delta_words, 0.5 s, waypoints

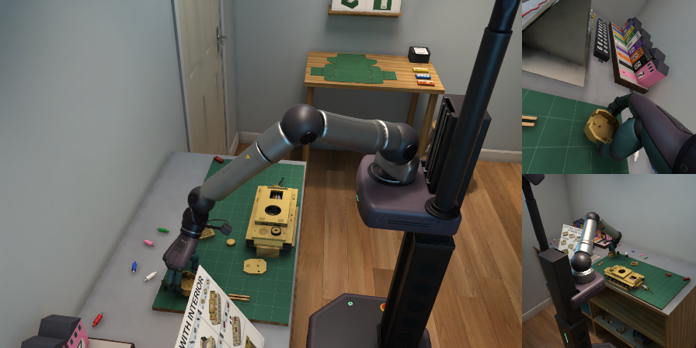R -208 950 819, 0 100 0, -53 0 -85, 53, tips 15 13 124, 23 81 125, 6 82 125, -10 43 56, -22 42 51. Base. Camera 1010, 0 58 82, 100 0 0

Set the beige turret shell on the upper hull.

R right 41 up 77 away 43 cw 19 close 15t501515498i499491499m500492499r500500500l501499501 B500500500
